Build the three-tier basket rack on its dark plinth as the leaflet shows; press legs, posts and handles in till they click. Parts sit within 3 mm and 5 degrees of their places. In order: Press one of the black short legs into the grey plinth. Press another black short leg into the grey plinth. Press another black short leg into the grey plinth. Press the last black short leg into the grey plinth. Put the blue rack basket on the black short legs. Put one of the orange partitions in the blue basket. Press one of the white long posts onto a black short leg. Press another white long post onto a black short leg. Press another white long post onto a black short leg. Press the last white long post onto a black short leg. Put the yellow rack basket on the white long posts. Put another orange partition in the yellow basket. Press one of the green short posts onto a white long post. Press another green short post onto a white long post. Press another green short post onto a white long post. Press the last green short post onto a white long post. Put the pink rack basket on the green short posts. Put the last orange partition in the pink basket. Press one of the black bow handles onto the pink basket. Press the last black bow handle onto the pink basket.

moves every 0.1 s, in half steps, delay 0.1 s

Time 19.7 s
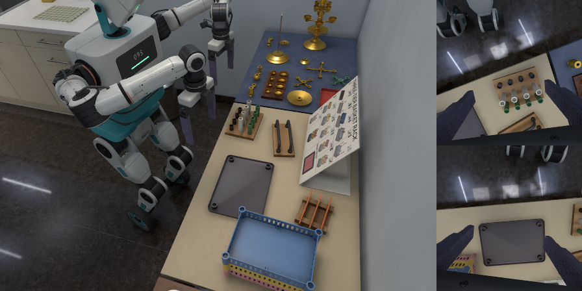C547 R476676429500600500551500586128e409624399 L496683518500600500551500586128e496626592

hold
R500494500 L500494500
R500480500e500482500 L500480500e500482500
R500464500e500464500 L500464500e500464500
R500454500e500454500 L500454500e500456500
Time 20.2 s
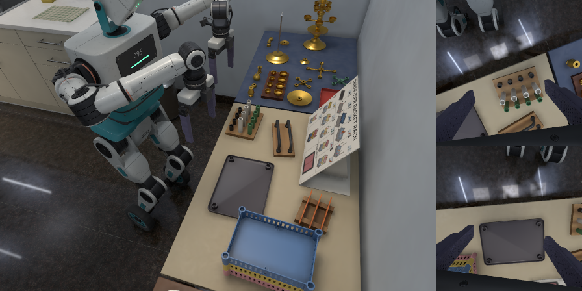C547 R476673429500600500551500586128e409623399 L496679518500600500551500586128e496624592

R500452500e501454502 L500452500e500456500
R500454500e501456502 L500454500e500456500
R500462500e500462500 L500462500e500460500
R500478500e499472498 L500478500e501470502
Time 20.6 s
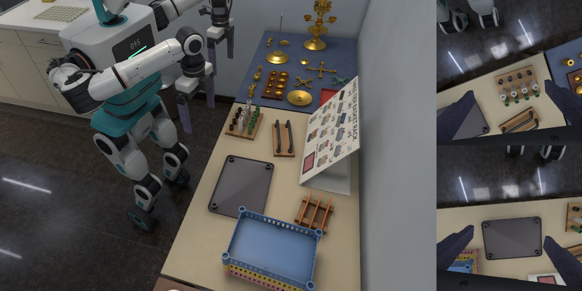C547 R476663429500600500551500586128e409613400 L496669518500600500551500586128e496615592

hold
L500502500
hold
hold
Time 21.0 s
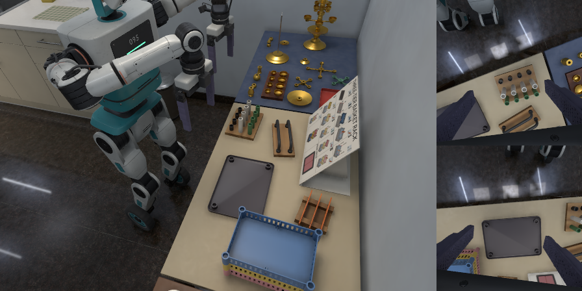C547 R476661429500600500551500586128e409609399 L496668518500600500551500586128e496611592

hold
R491480488498492494500 L511476494499506496500
R482460475494486489500 L524454489495514491500
R471452462493480486500 L535442480491522488500
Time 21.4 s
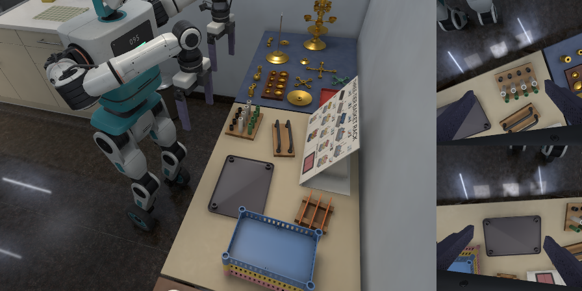C547 R475658428503600499548500588128e408609399 L497664517502600499554500584128e496610592

R465452453492476484500 L545438477491526486500
R463454448493474481500 L550436475488526485500
R461454448494474479500 L552438474488526485500
R460454451495474481500 L550440475488526485500e498484494
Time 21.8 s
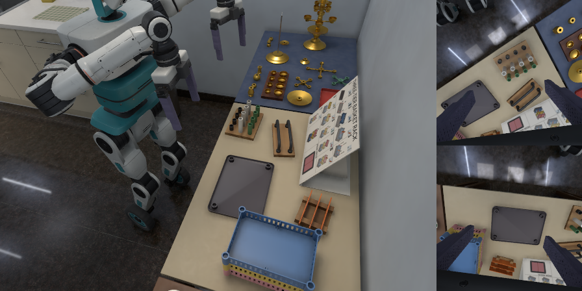C547 R466646416519598495529500596128e389607390 L509649511511599488571500571128e495607590

R463456452496476482500 L548442474489524487500e498484494
R470464460496480484500 L541454478489520489500e498490494
R479474472498484488500 L530466482491516493500
R488484485 L516480492494508496500
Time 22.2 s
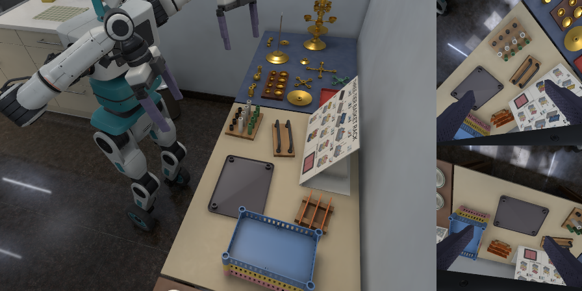C547 R460639408531595496514500599128e378609386 L516640507516596479580500559128e495604589

hold
hold
hold
hold
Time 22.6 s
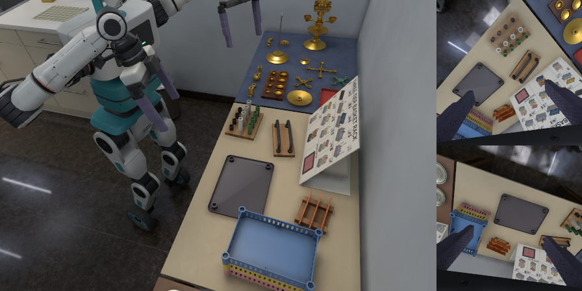C547 R459638407532595496512500599128e375609386 L518638506516596477582500558128e495604589

B501500496
L500500500 B504500490
B507500482
B510500474
B512500467
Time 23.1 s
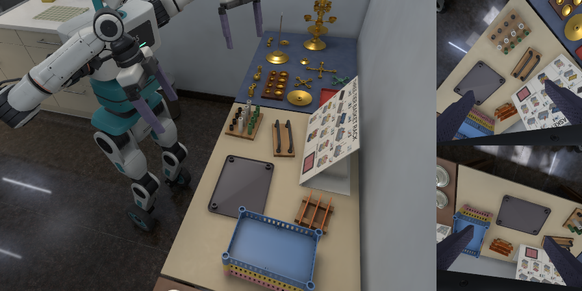C547 R456638403532595495516500599128e371609385 L519638500516596476584500555128e501604582

R499500498 L499500498 B514499461
B517499454
L498500496 B519499448
R499502498 B521499442
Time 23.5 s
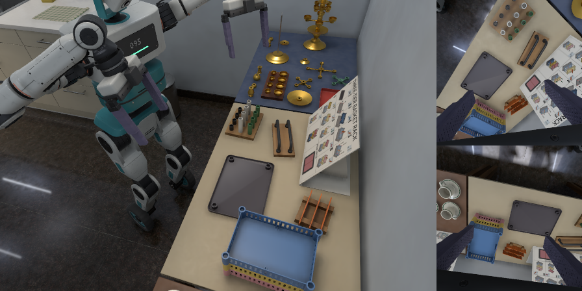C547 R448638393531595491527500596128e362609384 L521638482513596475589500545128e511604568

B523499437
B525499432
L500500497500502500500 B526498429
B527498425
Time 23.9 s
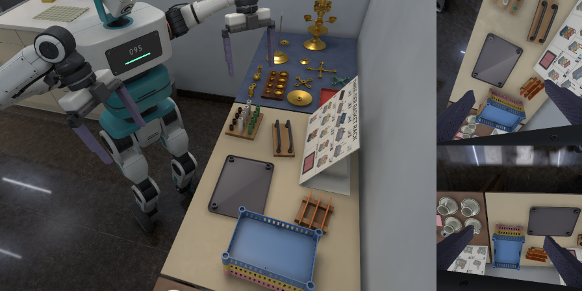C547 R428638375529595485547500588128e340610386 L519638447507596473597500525128e529604527

B528498422
B529498420
B530497419
R498500499 B531497417
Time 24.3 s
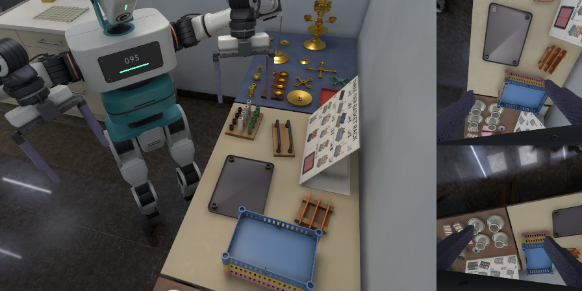C547 R403638361524595478567500574128e319610393 L508638409500596472600500500128e537604484

B530498417
B530498418
B529498419
B529498421
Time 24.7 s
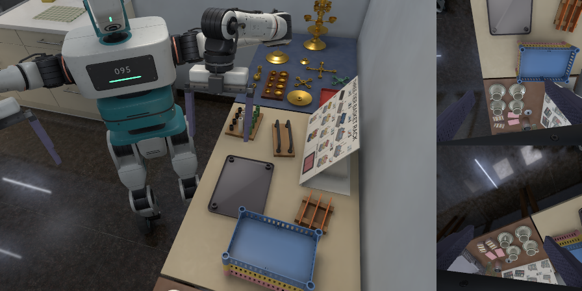C547 R373638354518595473583500555128e301610406 L487638373493596473597500475128e534604439

B528498424
B527498427
B525498430
B523499435
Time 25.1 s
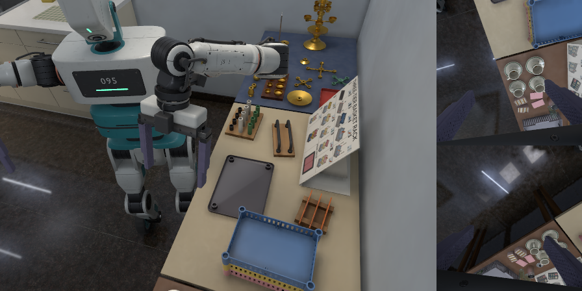C547 R349638353512595470593500537128e290610417 L464638349488596475590500456128e526604409

B522499440
R502500500 B520499445
R502500500 L502500500 B518499451
B515499458
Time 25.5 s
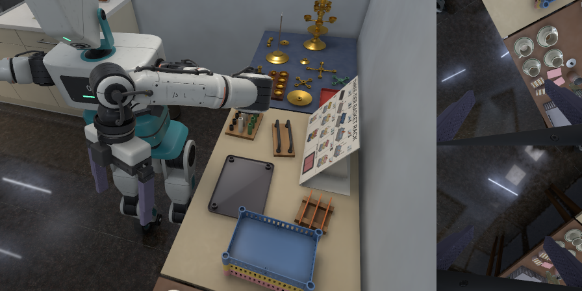C547 R326638357506595468598500519128e281610431 L439638331483596478580500440128e511604378

B513500465
B511500471
R502500500 L502500502 B508500478
B505500486
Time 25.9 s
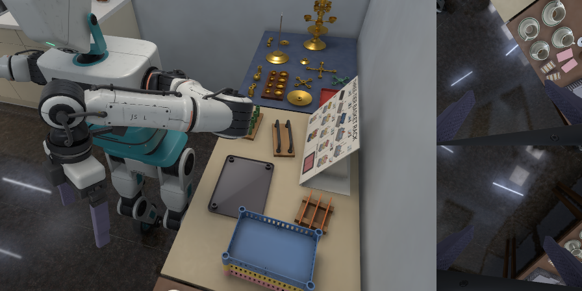C547 R314638362503595468600500508128e276610439 L423638323481596480572500431128e499604362

R502500500 L502498502 B502500494
B501500500
L502500500500498500500 B501500506
B502500512
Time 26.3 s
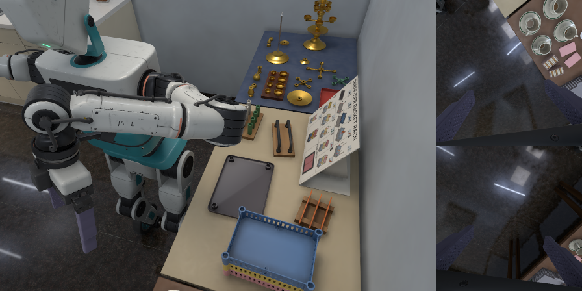C547 R311638362502595468600500505128e276610440 L419638322480596480571500429128e497604359

B502500518
B503500524
R502498500 L502500500 B504500530
R502500498 B505500535
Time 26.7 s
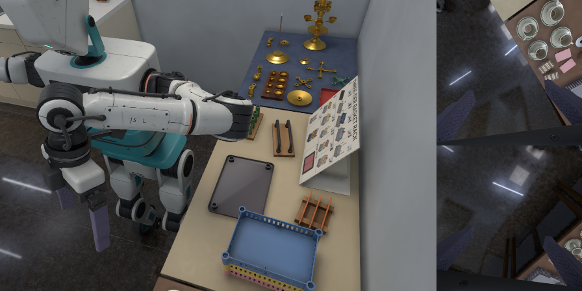C547 R316638357504595468599500510128e276610433 L426638322482596479575500434128e501604362

R502500498500498500500 B506500539
B507500544
B507500550
L502500500 B508501555
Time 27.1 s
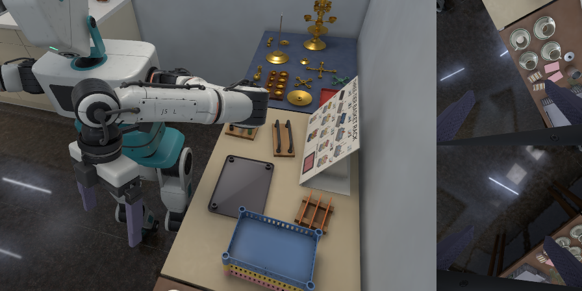C547 R327638344508595468597500523128e279609415 L441638322484596477582500443128e511604372

B508501559
B509501562
B509500566
R500500500 B510500570
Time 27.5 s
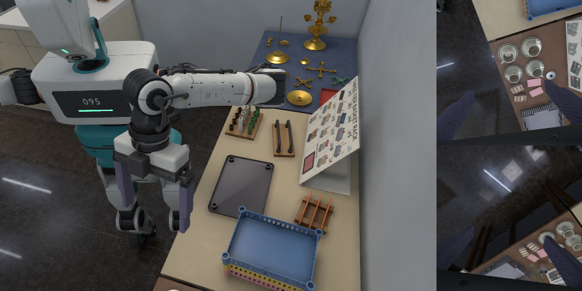C547 R348638328513595470592500540128e287609389 L463638327488596474591500458128e523604388

B510501573
R502500499 L502500501 B511501576
B511501578
B511501580
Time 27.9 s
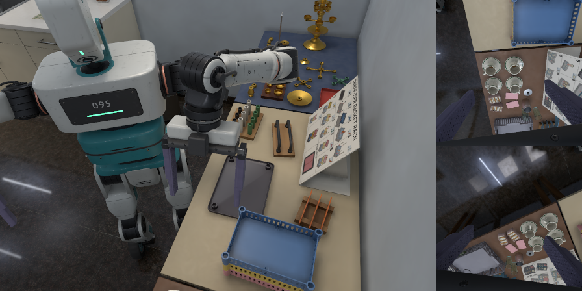C547 R376638313519595474581500559128e303609360 L489638338494596472598500480128e534604411

B511501582
B512501583
B512501584
B512501584
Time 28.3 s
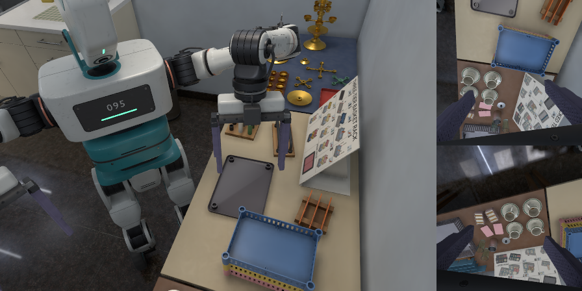C547 R411638305525595480563500577128e329609332 L514638357501596472600500505128e539604439

B512500585
B512500584
B512501584
B511501583
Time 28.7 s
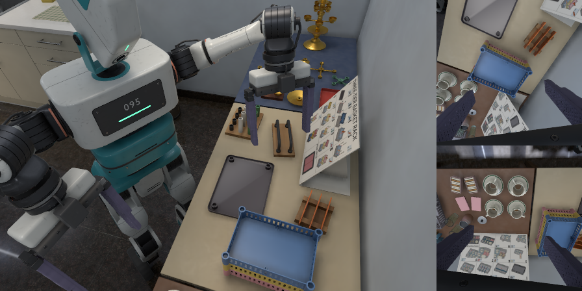C547 R453638306530595488538500592128e371609307 L536638386509596473594500533128e536604475

B511501581
B511501579
B511501577
B511501574
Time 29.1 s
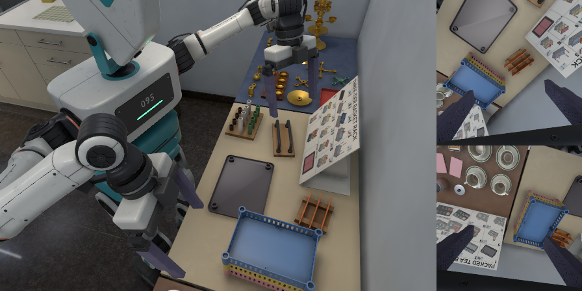C547 R486638317532595496514500599128e407609297 L548638415516596477583500556128e526604501

B510501571
B509500568
B509500564
B509500560
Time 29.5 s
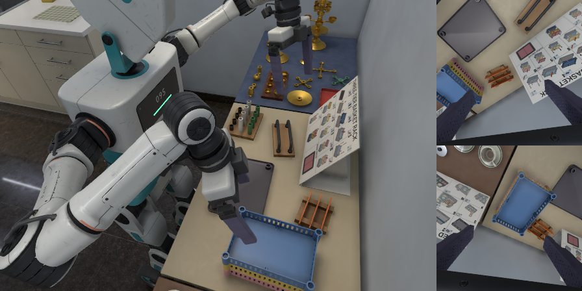C547 R510638331532595502495500600128e431609296 L552638439520596480571500570128e515604517

B508501556
B507501552
R498498500 L498500500 B507500547
R498500498 B506500542
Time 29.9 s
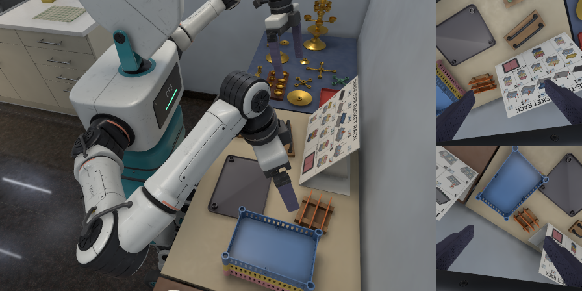C547 R529638347531595507478500598128e457609299 L551638461523596484558500582128e502604531

L500500496 B505500537
B504500532
L500500500 B504500527
B503500521
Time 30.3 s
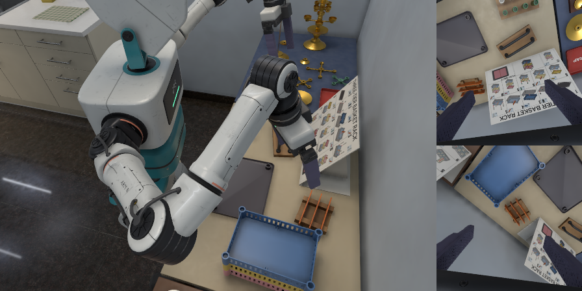C547 R541638361530595511466500594128e477609305 L548638476525596487547500588128e490604540

B502500515
R498500498 L500500498 B501500509
hold
hold
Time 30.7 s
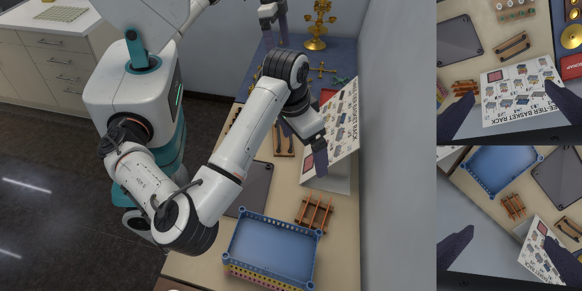C547 R544638365530595512462500592128e481610306 L547638481525596488543500590128e487604542

hold
hold
hold
E495508
E483527
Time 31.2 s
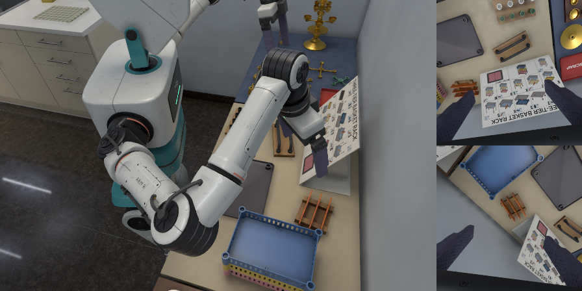C547 R544638365530595513462500592128e481610306 L547638481525596488543500590128e487604542

E470549
E465557
E473545
hold
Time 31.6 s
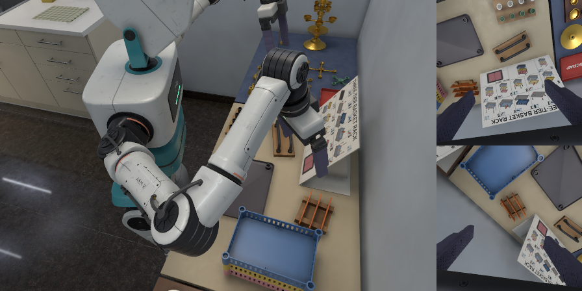C547 R544638365530595513462500592128e481610306 L547638481525596488543500590128e487604542

hold
hold
hold
hold
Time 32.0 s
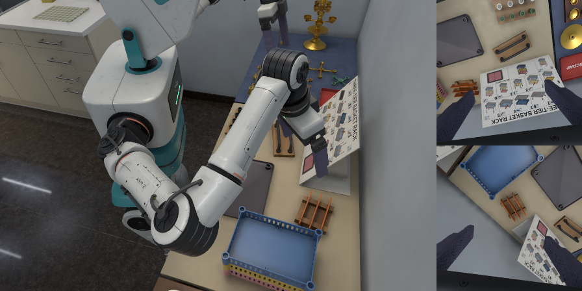C547 R544638365530595513462500592128e481610306 L547638481525596488543500590128e487604542

hold
R496494490500510502500 L484518506502496506460
R492488480500520504500 L466542514504492512460
R488494468498528504500 L456566520506490514460
R486502460498532504500 L452582522506490516460
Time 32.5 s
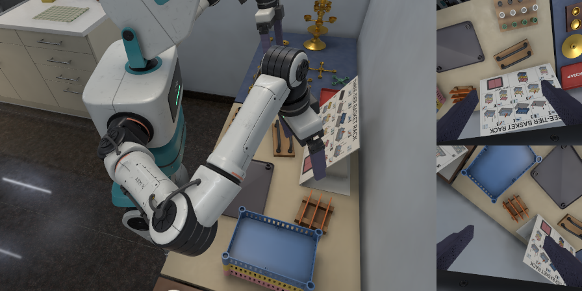C547 R542637361529595508475499597128e480609306 L541646483519598492539500592094e486607545

R484508456498534506500 L450588520506490516460
R484510458500532506500 L448590520506488516460e482528522
R486510464500528504500 L450590520506488516475e482526520
R488508472500522504500 L450590520504490516500e484532518
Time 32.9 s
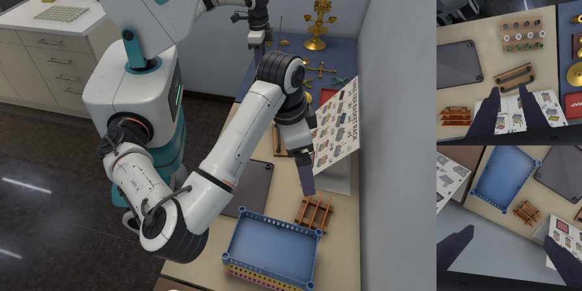C547 R539638353527596502496499600128e477609303 L531664487509600497532500595029e483613549

R494504486 L450590520504490518500e484532518
L450588520504490518500
L450588518504490516500
L448588520504490516500
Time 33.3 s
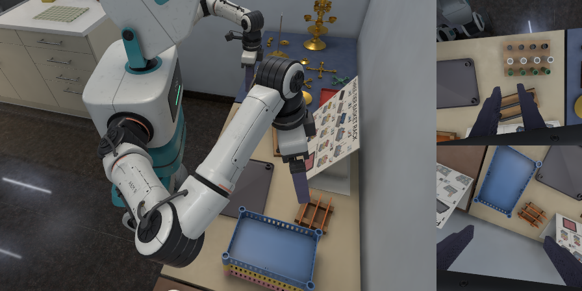C547 R538639350526597500503499600128e475610302 L520683492497600501524500597029e480619552

L448588520502488516500
L450588518502488516500
L452588518502490516500
L456584516502490516500e494522504
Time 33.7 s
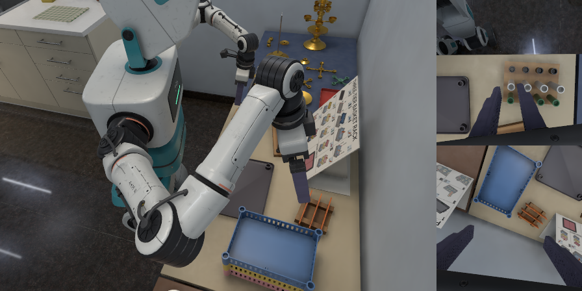C547 R538639351526597500503499600128e475610302 L508706497483599502515500599029e476629555

L466570512502492512500e500516500
L476554508502496508500e502512500
L488530504500498504500
L498508502
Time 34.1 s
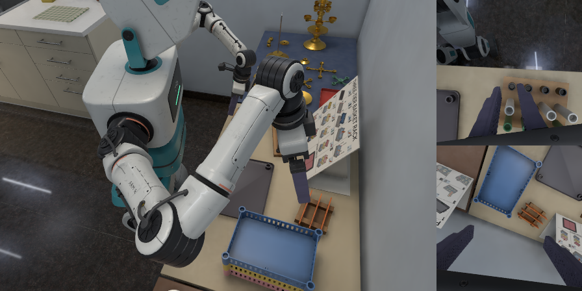C547 R538639351526597500503499600128e475610302 L502718499476597503511500599029e476631555

hold
hold
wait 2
L500526502
L502554502502498500500
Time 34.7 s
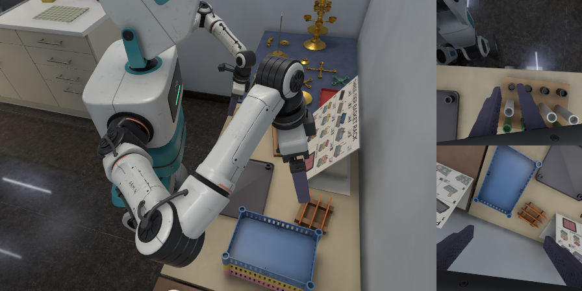C547 R538639351526597500503499600128e475610302 L503718499476597502511500599029e476632555

L502570502
L500574500
L500572500
L500564500498500500500
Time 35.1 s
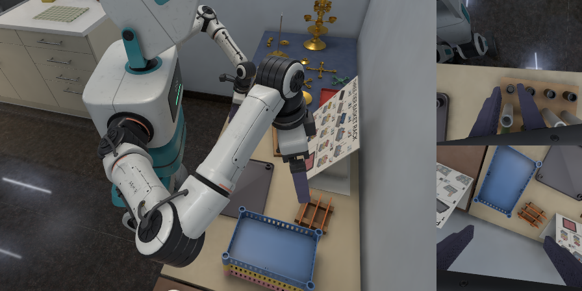C547 R538639351526597500503499600128e475610302 L502734499476597503510499600029e480638553

L500550500
L500536500
L502518500
hold
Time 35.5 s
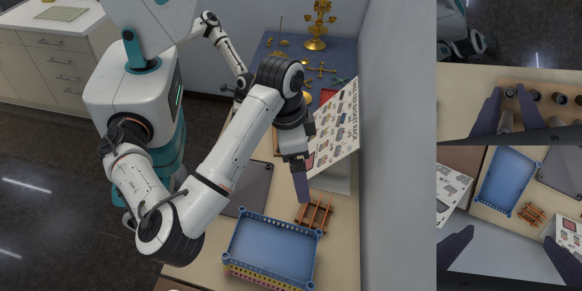C547 R538639351526597500503499600128e475610302 L502743499475597502510500600029e482641551

L500500500
L500500500500500500470
hold
hold
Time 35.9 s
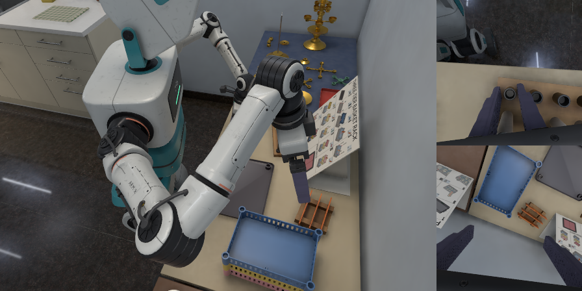C547 R538639351526597500503499600128e475610302 L502744499475597502510500600029e482641551

hold
hold
hold
L500478500e498482504
L500456500e492476508
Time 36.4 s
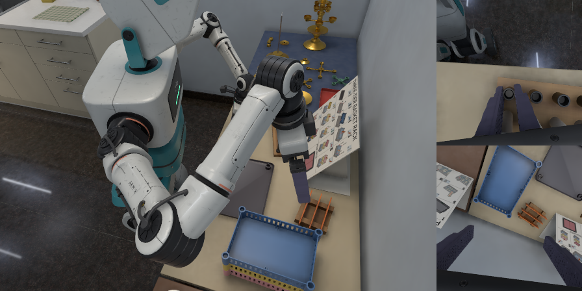C547 R538639351526597500503499600128e475610302 L502743499475597502510500599020e482640552

L500440500500498500500
L500430496500494500500
L502418478500490500500
L506416458502486502500
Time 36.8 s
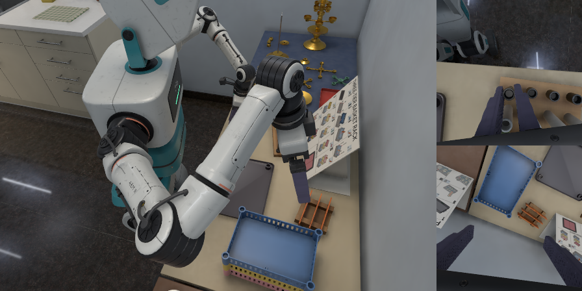C547 R538639351526597500503499600128e475610302 L503731499476597502508500600020e478636554

L512440430502482502500
L516472406500480502500e568490458
L518496396498478502500e574498446
L518508394498478500500e572508438
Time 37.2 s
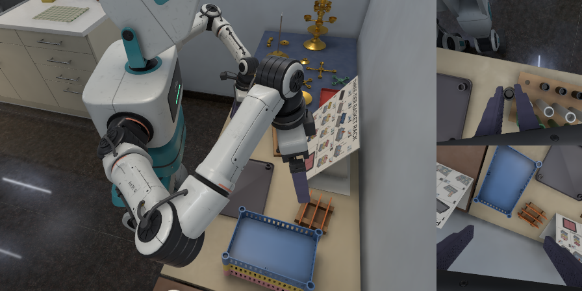C547 R538639351526597500503499600128e475610302 L505718485476597500495499600020e487632548

L518512394498480500500e568510434
L518514394498480500500
L518514392498478498500
L518512394498478498500
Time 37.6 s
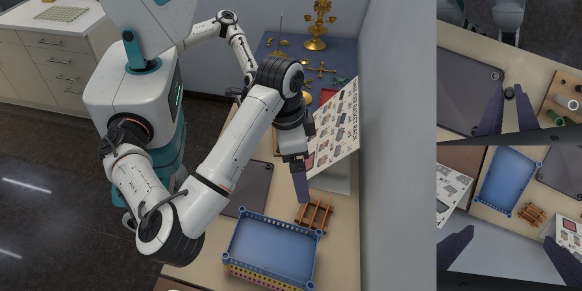C547 R538639351526597500503499600128e476610302 L508721461475597496479499598020e502634533

L520512394498480498500
L520514394498480500500
L518514394500480500500e534510412
L518512394500480498500
